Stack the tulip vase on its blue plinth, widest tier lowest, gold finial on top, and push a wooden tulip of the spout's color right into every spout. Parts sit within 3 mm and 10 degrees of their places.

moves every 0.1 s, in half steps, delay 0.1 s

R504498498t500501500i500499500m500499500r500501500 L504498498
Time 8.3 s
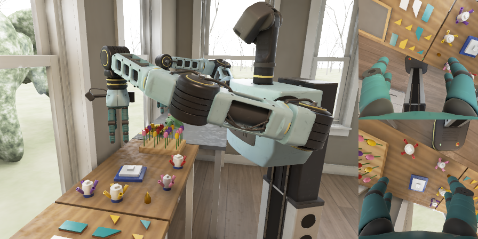C515 R484564538500600500521500402112t519434631i519566631m481566631r481434631e555519565 L456559427500600500479500598112t519566631i519434631m481434631r481566631e510524376

R504504500t500512500i500488500m500488500r500512500 L510498492
R510512504 L519498481
R517536511500496500500t500511500i500489500m500489500r500511500 L538498458e515488439
R526564519500488500500t500511499i500490499m500490499r500510499 L559498433e525488407
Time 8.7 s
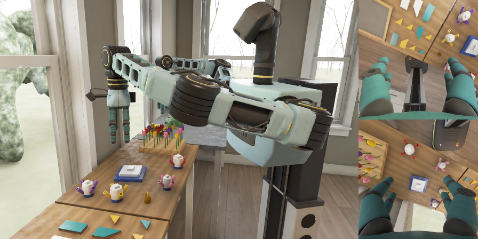C515 R484566539500600500521500402095t519445631i519556632m481556632r481444632e555519565 L457559425500600500479500598112t519566631i519434631m481434631r481566631e510524374

R533594526502480501500t500511500i500489500m500489500r500511500 L578498410e538490384
R540612530502474501500t500505500i500490500m500490500r500510500 L590498398e555486376
R544622532502470501500t500510500i500485500m500485500r500515500 L596498393e565490378
R544626535500466500500t500503500i500496500m500496500r500504500 L599498392e575496384
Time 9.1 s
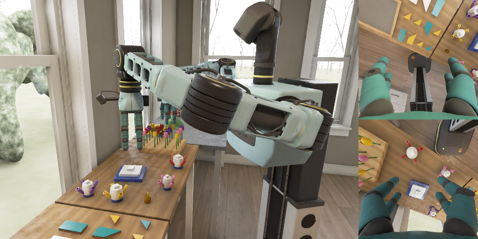C515 R489582543500600500532500405073t519455631i519544631m481544631r481456631e562518564 L470559411499600500479500598112t519566631i519434631m481434631r481566631e516522356

R544628535500466500500t500513499i500482498m500482498r500518498 L599498392
R541628536502466501500t500499500i500503500m500503500r500497500 L596498393
R539622532502468501500t500497500 L595498390
R536614530502470501500i500509500m500509500r500491500 L597498391
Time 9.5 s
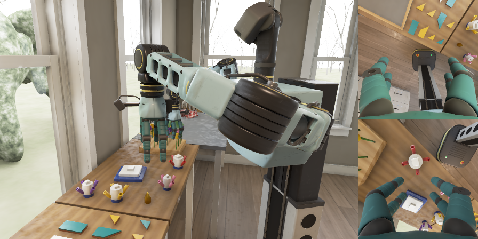C515 R496605550501600499550499413056t519463631i519535631m481535631r481465631e565518563 L486558393499600500479499598112t519566631i519434631m481434631r481566631e530522336

R532596525502476501500 L597498391
R528580520502484501500 L597498391
R519558515 L597498391
R514538509502496501500 L596498393
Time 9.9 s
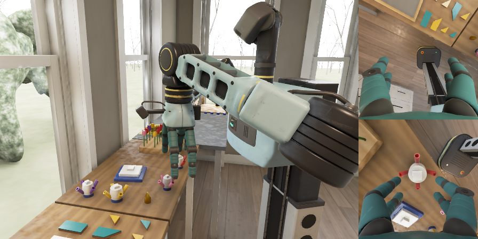C515 R501621554501600499561499421067t519459631i519542631m481542631r481458631e561519564 L503558375499600501479499598112t519566631i519434631m481434631r481566631e549527322

R507520504 L593498398
L586498405
L573498418
L561498434
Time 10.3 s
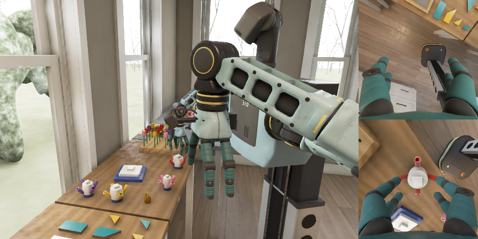C515 R502625555500600500562500422067t519459631i519542631m481542631r481458631e559520565 L518558358499600501479499598112t519566631i519434631m481434631r481566631e572533316

L544498452
L529498469
L516500482
hold
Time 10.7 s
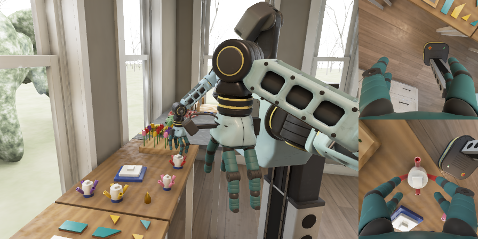C515 R502625555500600500562500422067t519459631i519542631m481542631r481458631e559520565 L525558350500600500479500598112t519566631i519434631m481434631r481566631e584537316

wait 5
R503500499 L503498499
hold
hold
R503498499 L503500499
hold
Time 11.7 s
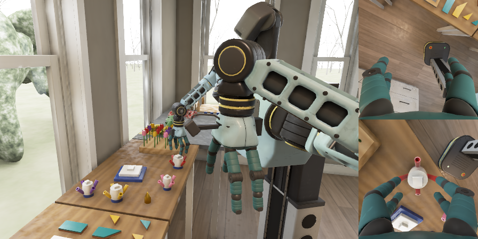C515 R502625555500600500562500422067t519459631i519542631m481542631r481458631e559520565 L526558349500600500479500598112t519566631i519434631m481434631r481566631e585537316

L503500499
hold
R500508500
R499522502
R499542502e482524510
R500558500
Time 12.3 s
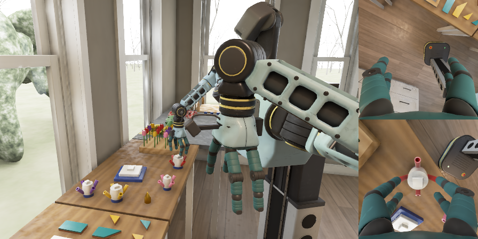C515 R502627555500600500562500422067t519459631i519542631m481542631r481458631e558520565 L526558349500600500479500598112t519566631i519434631m481434631r481566631e585537316

R500560500
R502552501
R502534501
R503520499
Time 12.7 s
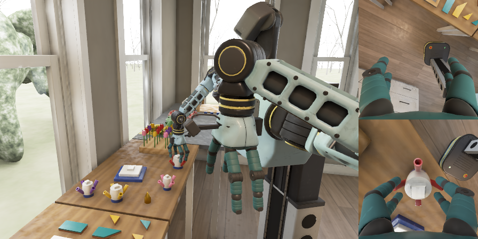C515 R502637555500600500562500422067t519459631i519542631m481542631r481458631e553526567 L526558349500600500479500598112t519566631i519434631m481434631r481566631e585537316

hold
hold
hold
R502500501500502500500
hold
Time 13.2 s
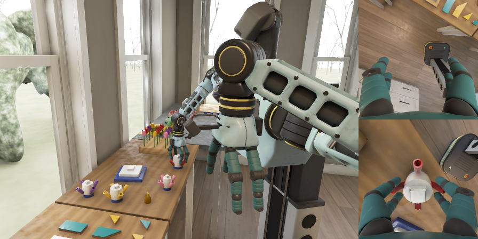C515 R502639555500600500562500422067t519459631i519542631m481542631r481458631e552527567 L526558349500600500479500598112t519566631i519434631m481434631r481566631e585537316

hold
hold
R501498498t500507500i500493500m500493500r500507500
Rt500512500i500488500m500488500r500512500
Rt500512500i500488500m500488500r500512500
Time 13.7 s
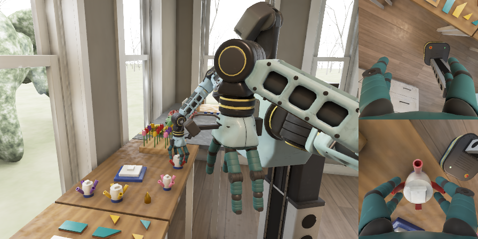C515 R502639555500600500561500421065t519460631i519541631m481541631r481459631e552527567 L526558349500600500479500598112t519566631i519434631m481434631r481566631e585537316

Rt500512500i500488500m500488500r500512500
Rt500501500i500495500m500495500r500505500
Rt500508498i500487497m500487497r500513497
Rt500522492i500468487m500468487r500531487
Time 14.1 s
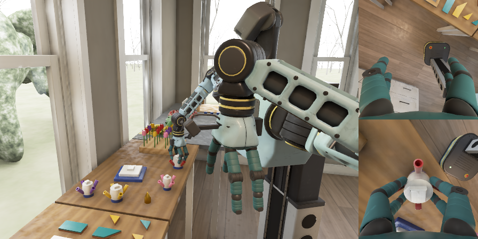C515 R502639555500600500561500421040t519472631i519528631m481528631r481472631e552527567 L526558349500600500479500598112t519566631i519434631m481434631r481566631e585537316

Rt500533485i500454474m500454474r500546474
R502496501t500532485i500454474m500454474r500546474
R503482499i500454474
R497466498t499527488i500457477m500458477r500541478
R480452490t499521492i500465484m500465484r500533485
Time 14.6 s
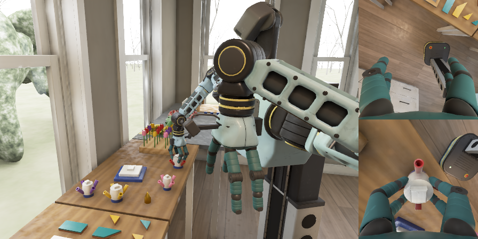C515 R502638555500600500561500421037t520475630i519527631m481527630r481474630e552527567 L525558349500600500479500598112t519566631i519434631m481434631r481566631e585537316

R456448479500498500500t499520493i500466485m500466485r500532486
R423450465500496500500
R396458455t499524491i500462482m500462482r500537483
R378466449500496500500t499527489i500458478m500458478r500541479
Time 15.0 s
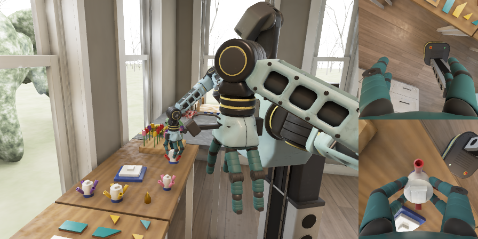C515 R493629551500600500563500422037t520474630i519527631m481527630r481474630e552526567 L526558349500600500479500598112t519566631i519434631m481434631r481566631e585537316

R373470446499494502500t499530487i500454474m500454474r500544475
R372470445
R374472444501494503500
R376472445
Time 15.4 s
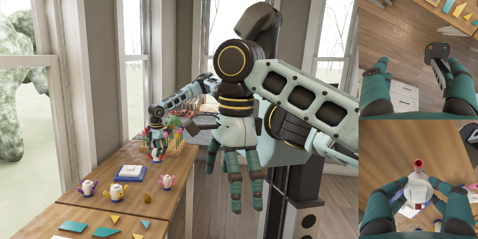C515 R471624542501600500565499424037t520474630i519527631m481527630r481474630e539537567 L525558349500600500479500598112t519566631i519434631m481434631r481566631e585537316

R379474447502496501500
R389482451502496501500e406554455
R405492456
R428508468501496503500
